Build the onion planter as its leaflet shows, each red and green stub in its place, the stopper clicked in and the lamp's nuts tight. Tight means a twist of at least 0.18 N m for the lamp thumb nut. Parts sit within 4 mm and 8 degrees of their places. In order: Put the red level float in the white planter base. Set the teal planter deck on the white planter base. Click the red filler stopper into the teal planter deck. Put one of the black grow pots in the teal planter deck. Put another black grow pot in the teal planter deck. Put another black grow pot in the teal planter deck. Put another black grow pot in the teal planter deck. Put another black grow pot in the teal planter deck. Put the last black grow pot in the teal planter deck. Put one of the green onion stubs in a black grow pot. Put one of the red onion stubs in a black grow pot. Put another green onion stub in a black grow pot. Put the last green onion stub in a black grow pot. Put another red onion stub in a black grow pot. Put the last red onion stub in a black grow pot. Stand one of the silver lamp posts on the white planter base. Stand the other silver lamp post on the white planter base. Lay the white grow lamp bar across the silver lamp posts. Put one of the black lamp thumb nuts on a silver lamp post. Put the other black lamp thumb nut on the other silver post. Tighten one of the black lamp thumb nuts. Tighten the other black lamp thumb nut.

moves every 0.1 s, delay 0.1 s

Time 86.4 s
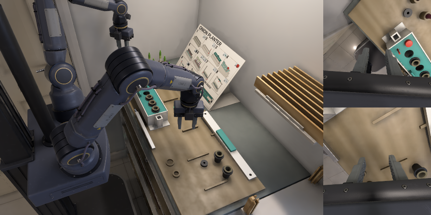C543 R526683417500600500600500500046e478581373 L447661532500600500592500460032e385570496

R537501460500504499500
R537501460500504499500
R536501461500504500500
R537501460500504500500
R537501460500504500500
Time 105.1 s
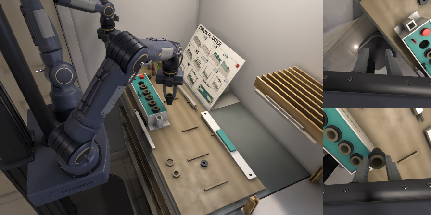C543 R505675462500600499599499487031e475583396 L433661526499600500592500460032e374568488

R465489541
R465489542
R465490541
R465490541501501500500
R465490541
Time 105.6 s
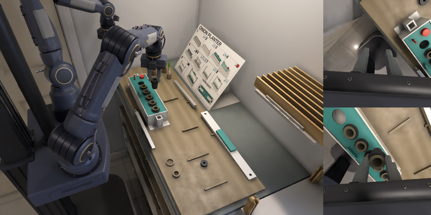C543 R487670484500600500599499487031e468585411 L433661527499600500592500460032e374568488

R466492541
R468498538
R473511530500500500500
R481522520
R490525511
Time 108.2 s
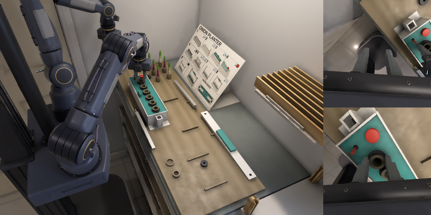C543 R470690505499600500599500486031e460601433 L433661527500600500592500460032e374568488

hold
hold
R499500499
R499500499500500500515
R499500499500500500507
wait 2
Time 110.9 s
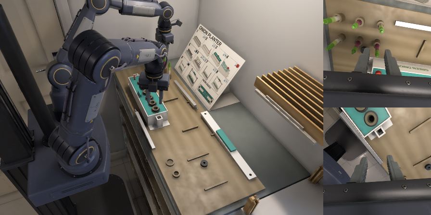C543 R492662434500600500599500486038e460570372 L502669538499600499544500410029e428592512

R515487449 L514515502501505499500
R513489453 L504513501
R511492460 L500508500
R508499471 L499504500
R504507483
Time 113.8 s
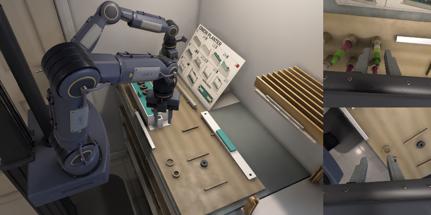C543 R499661407500600500599500486038e452569355 L508691539500600499538500408029e438604516

L499499499500499500500
hold
hold
L499499500500500500497
hold
hold
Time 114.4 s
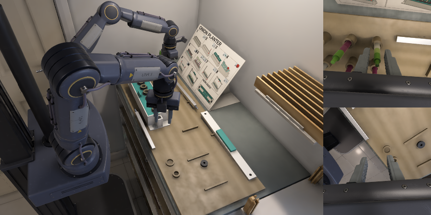C543 R499661407500600500599500486038e452569355 L508691539500600499539499408029e438604516

hold
L499499499500500500497
hold
L499499499500500499497
hold
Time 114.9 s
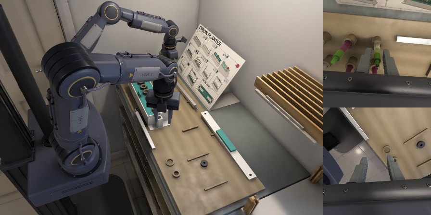C543 R499661407500600500599500486038e452569355 L508691539500600499539499408020e438604516

L499499500500500500497
hold
L499499499500500500497
L499499499
L499499499501500500497
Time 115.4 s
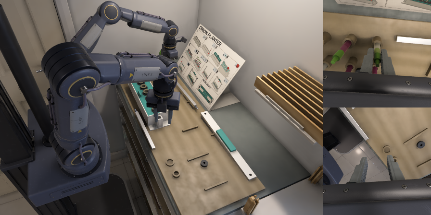C543 R500661407500600500599500486038e452569355 L508691539500600499539499408014e438604516

hold
L499499500500500500497
hold
hold
hold
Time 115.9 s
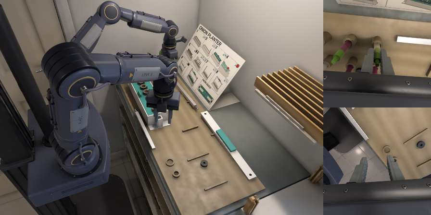C543 R499661407500600500599500486038e452569355 L508691539500600499539499408012e438604516

L500490499
L500480499
L499470499
L498467496
L497469487500501500500
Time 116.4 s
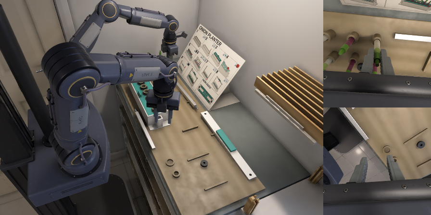C543 R499661407500600500599500486038e452569355 L508682539500600500539500408012e437601515

L495475476500503500500
R499499499 L492482462500504500500
L490488452500504500500
L489492447500505500500
L489493447500505500500e490483488
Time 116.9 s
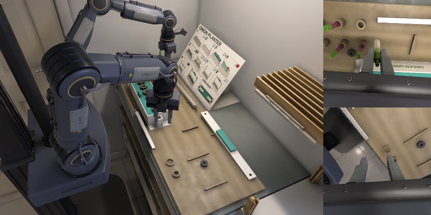C543 R499661407500600500599500486038e452569355 L504672521500600500534500406012e431591509

L489493447500505501500
L489493446500505500500
L489493447499505500500
L488492445499505500500
L488492446500505500500
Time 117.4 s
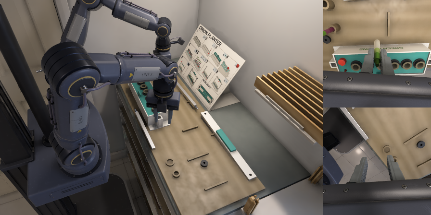C543 R499661407500600500599500486038e452569355 L499669494500600500525500403012e426582501

L489493446500505500500
L489493447500505501500
L489493447499505501500
L490494451499505500500
L491496457500505500500
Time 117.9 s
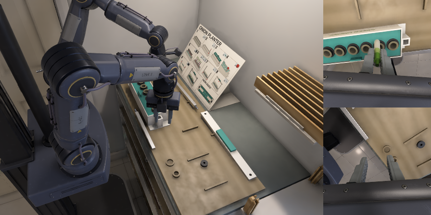C543 R500661407500600500599500486038e452569355 L493666466500600500516500401012e425577493

L493502468
L495509482500502500500
L497510493
L498508498
hold
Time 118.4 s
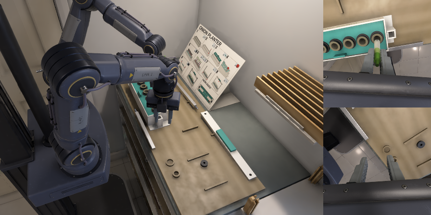C543 R500661407500600500599500486038e452569355 L491668454500600500512500401012e428577488

hold
hold
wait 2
L499508500
L499516501499500500500
L499521501
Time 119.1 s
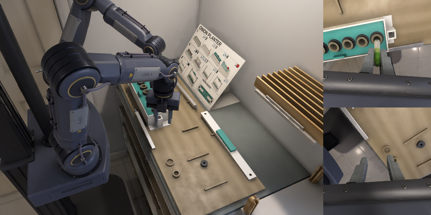C543 R499661407500600500599500486038e452569355 L491670454500600500512500401012e429577488

L499521500
L499519499
L499514500e508506502
L499510501e506506503
L499508500
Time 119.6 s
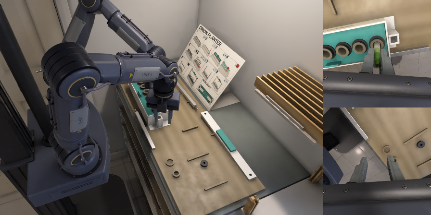C543 R500661407500600500599500486038e452569355 L491680454499600499512499401012e433580488

hold
hold
hold
L499500500500500500511
hold
hold
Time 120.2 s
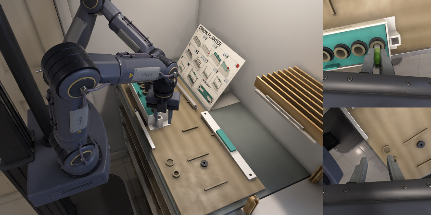C543 R499661407500600500599500486038e452569355 L491683454499600499512499401012e434581488

hold
L499498500
L499490500
L499480500
L499471500
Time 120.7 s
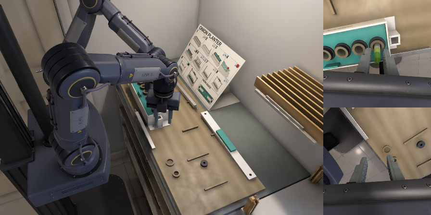C543 R500661407500600500599500486038e452569355 L491680454499600499512499401023e434581488

L499467501
L499468505
L499474512
L499485525
L499496538500499500505
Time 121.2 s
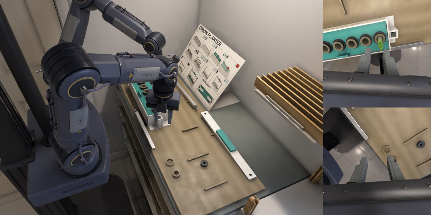C543 R499661407500600500599500486038e452569355 L491666458500600499512499401023e426577489

L499501548
L499502551
L499502554501500500500
L499502553
L500502553
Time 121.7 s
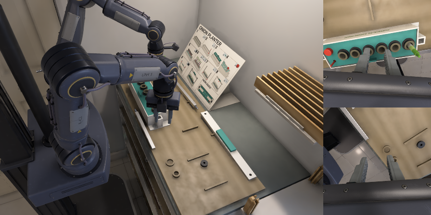C543 R499661407500600500599500486038e452569355 L491666483499600499512499401028e421578497

L500502554
L499502554
L499502552
L499502552501499499500
L500502551
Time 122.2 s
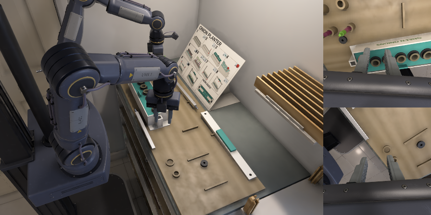C543 R499661407500600500599500486038e452569355 L492668511499600499512499401028e419581505

L500504547
L499507539e505514516
L499511527
L499514513
L500512504
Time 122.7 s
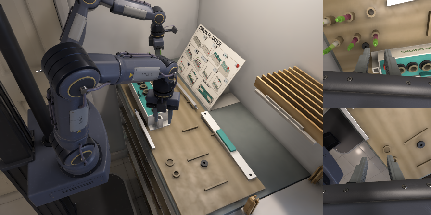C543 R499661408500600500599500486038e452569355 L492672532500600500513500401028e420587512

L499508500
hold
L499501499
hold
hold
L499506499
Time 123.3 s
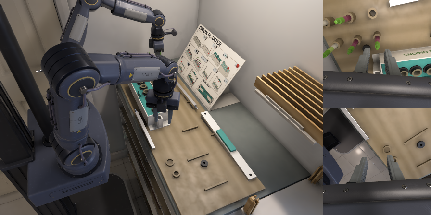C543 R499661407500600500599500486038e452569355 L492675532500600500513500401028e421588513

L499514499
L498520499
L499521499
L499521500500499500500
L499518500
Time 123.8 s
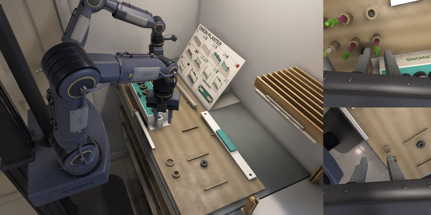C543 R499661407500600500599500486038e452569355 L492684532500600500513500401028e423590514

L499514499500500500500
L499510499
L499508499
L499506499
hold
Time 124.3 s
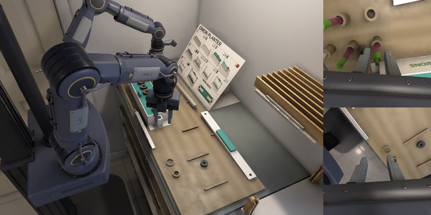C543 R499661407500600500599500486038e452569355 L492691532500600500514500401028e426593516

L499500500
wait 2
L500499499500500500497
hold
L499499499
hold
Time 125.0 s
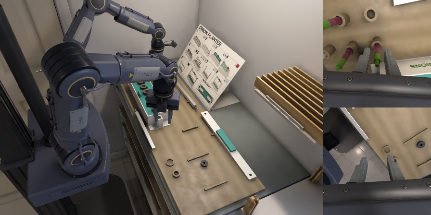C543 R499661407500600500599500486038e452569355 L492691532500600500514500401028e426593516

L499499499500500500497
hold
L499499500500500500497
L499499500
L499499500500500500497
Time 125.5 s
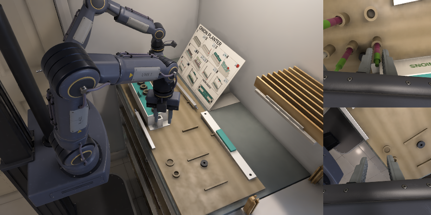C543 R499661407500600500599500486038e452569355 L492691532500600500514500401019e426593516

hold
L499499499500500500497
hold
L499499499500500500497
hold
L500500499500500499497
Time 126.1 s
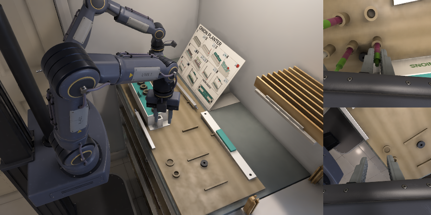C543 R499661407500600500599500486038e452569355 L492691532499600500514500401012e426593516

hold
hold
L499490500
L499479499
L499469498
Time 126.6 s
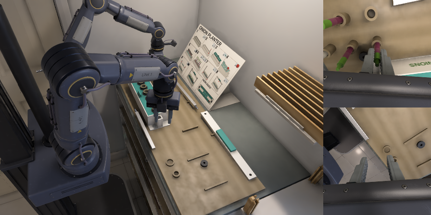C543 R500661407500600500599500486038e452569355 L492689532500600500514500401012e425593516

L499465495
L499468485
L498474472
L496481457500501501500
L495488449
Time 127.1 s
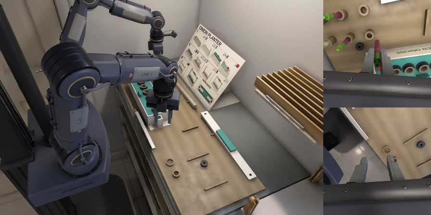C543 R499661407500600500599500486038e452569355 L491674524500600500514500401012e420586511

L496491444
L496491443
L495490443500501500500
L495490444
L495491443
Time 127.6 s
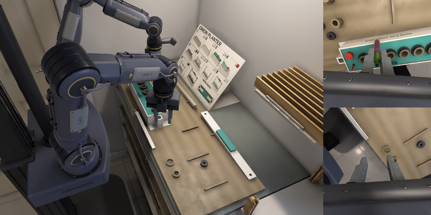C543 R499661407500600500599500486038e452569355 L489669495500600500512500401012e418579502

L496491444
L496491446500501500500e506496488
L496494453
L496501465
L497508479
